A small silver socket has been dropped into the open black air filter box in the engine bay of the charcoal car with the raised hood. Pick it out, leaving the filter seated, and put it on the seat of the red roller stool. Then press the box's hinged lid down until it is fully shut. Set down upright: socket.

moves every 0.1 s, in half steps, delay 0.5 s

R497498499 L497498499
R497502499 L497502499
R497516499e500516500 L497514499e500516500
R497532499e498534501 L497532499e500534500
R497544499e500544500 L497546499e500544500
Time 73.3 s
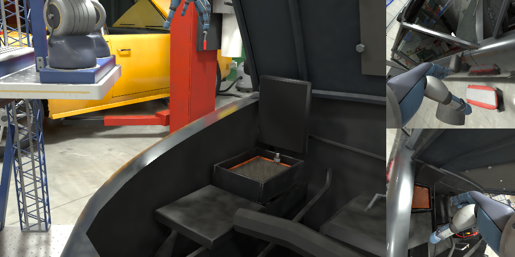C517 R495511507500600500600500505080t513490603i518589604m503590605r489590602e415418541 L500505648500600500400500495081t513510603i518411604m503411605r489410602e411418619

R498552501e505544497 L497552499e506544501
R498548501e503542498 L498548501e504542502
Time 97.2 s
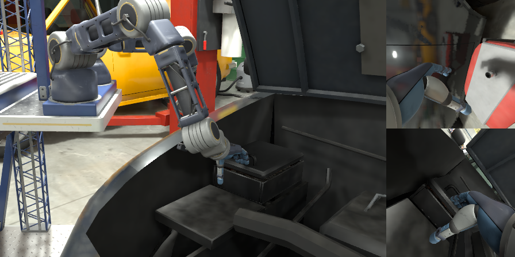C517 R528609498519595525558468575080t513489603i518589604m503591604r489590602e469505489 L525647681539582542431495573081t512510603i520411604m506411605r492466555e487532649

R499500503m500492503e510498510
R498484504m499491503e506482515
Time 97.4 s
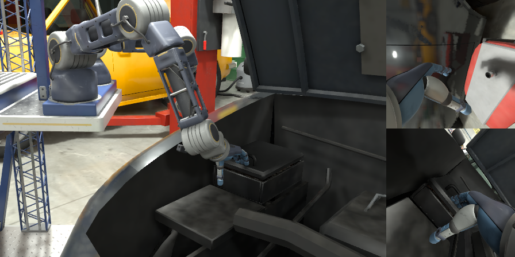C517 R528609498520595526557467575080t513489603i518591603m504593604r489590602e469506488 L525647681539582542431495573081t512510603i520411604m506411605r492466555e487532649

R497460502i500496501e500464517
R496436501i500499500m500495500e493446522
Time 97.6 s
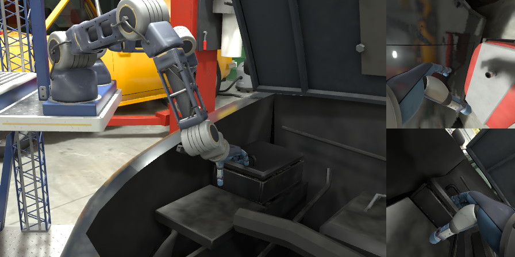C517 R528609498520594526557467575080t513489603i518591603m504593604r490590602e469506488 L525647681539582542431495573081t512510603i520411604m506411605r492466555e487532649

R494416502495500503500i501501500m500502499e486428529
R492404506493500507500i500503500m500505499
R487398506491500508500m500505499
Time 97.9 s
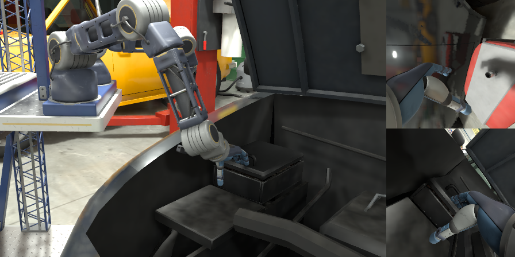C517 R528609498520594526557467575080t513489603i518590604m504593605r489590602e469506488 L525647681539582542431495573081t512510603i520411604m506411605r492466555e487532649

R481400508490500507500
R477408509492500506500
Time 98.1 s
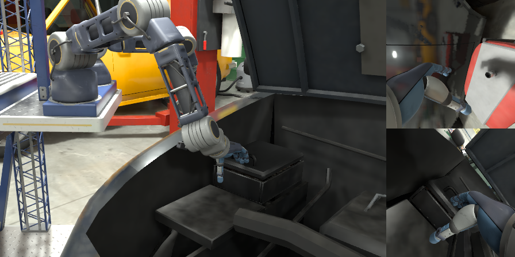C517 R528606498519595525558468575080t513490603i517587604m503586607r489590602e469503490 L525647681539582542431495573081t512510603i520411604m506411605r492466555e487532649

R476420511495500506500
R477434509496500505500
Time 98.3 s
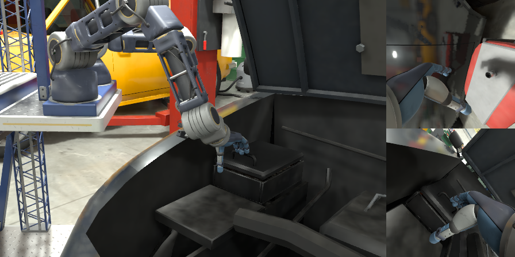C517 R528597498519595524558470576080t513490603i517588604m503585606r490590602e467495493 L525647681539582542431495573081t512510603i520411604m506411605r492466555e487532649

R477446509497500502500
R478460507497498502500
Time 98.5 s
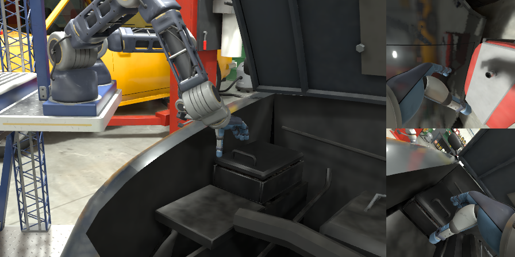C517 R527586499516597521559474576080t513489603i517589604m503589606r489590602e465486498 L525647681539582542431495573081t512510603i520411604m506411605r492466555e487532649

R483472507
R489482505
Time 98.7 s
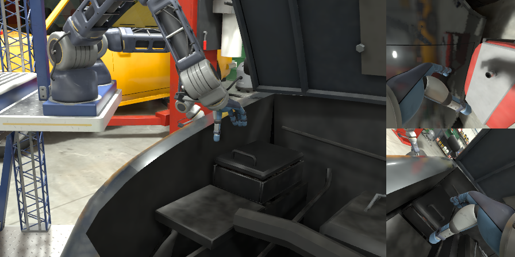C517 R524574500513598517560479577080t513489603i517588605m503590605r490590602e459474504 L525647681539582542431495573081t512510603i520411604m506411605r492466555e487532649

hold
R497498499
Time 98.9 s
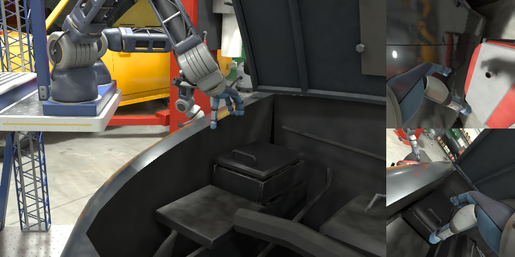C517 R521568500512598515560481577080t513489603i517587605m503590605r489590602e456470507 L525647681539582542431495573081t512510603i520411604m506411605r492466555e487532649

hold
hold
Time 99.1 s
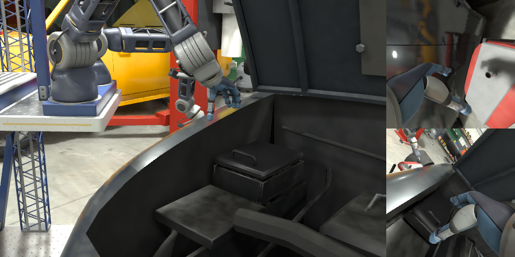C517 R520565501511598514560482578080t513489603i517587605m503590605r490590602e455468508 L525647681539582542431495573081t512510603i520411604m506411605r492466555e487532649

hold
hold
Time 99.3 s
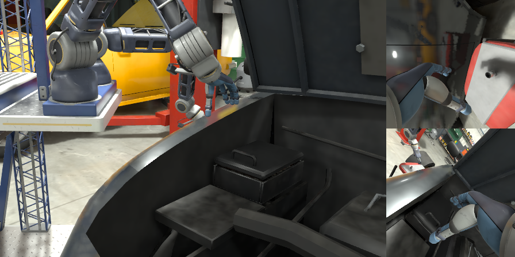C517 R518563502511598514560482578080t513489603i517587605m503590605r489590602e454466509 L525647681539582542431495573081t512510603i520411604m506411605r492466555e487532649

hold
hold
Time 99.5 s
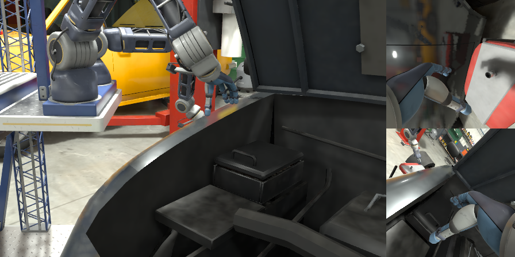C517 R518563502511598514560482578080t513489603i517587605m503590605r489590602e454467509 L525647681539582542431495573081t512510603i520411604m506411605r492466555e487532649

hold
hold
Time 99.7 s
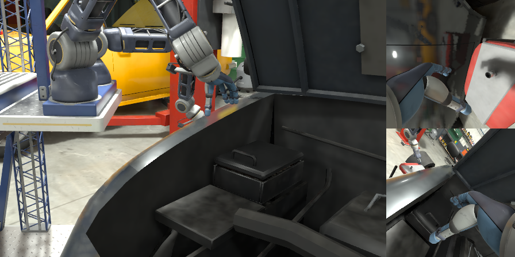C517 R518563502511598514560482578080t513489603i517587605m503590605r489590602e454467509 L525647681539582542431495573081t512510603i520411604m506411605r492466555e487532649

hold
hold
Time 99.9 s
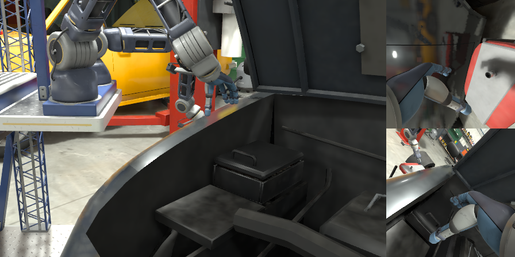C517 R518563502511598514560482578080t513489603i517587605m503590605r490590602e454467509 L525647681539582542431495573081t512510603i520411604m506411605r492466555e487532649

hold
hold
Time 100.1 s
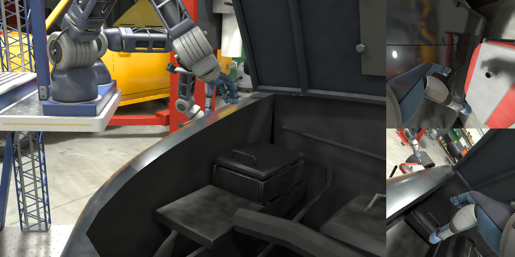C517 R518563502511598514560482578080t513489603i517587605m503590605r489590602e454467509 L525647681539582542431495573081t512510603i520411604m506411605r492466555e487532649

done
